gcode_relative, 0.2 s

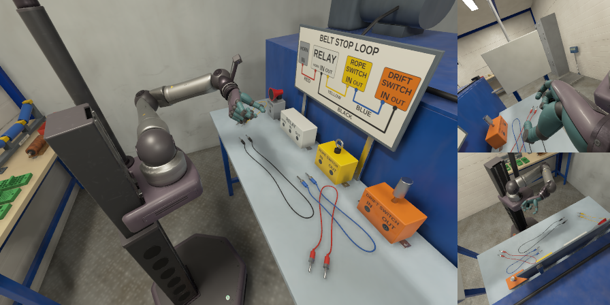R 378 -115 323, 40 -80 -44, -84 -51 17, 33, tips 16 11 115, 16 75 108, 6 43 74, -10 40 66, -22 39 60. Base. Camera 0 -566 652, 37 69 -62, 83 -55 -11

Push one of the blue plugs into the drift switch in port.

G91 G1 X6.6 Y-6.0 Z-13.1 A7.4 B9.8 C0.2 S21.3
M100 (thumb) 0.6 6.9 -0.7
M100 (index) 0.8 -1.1 0.5
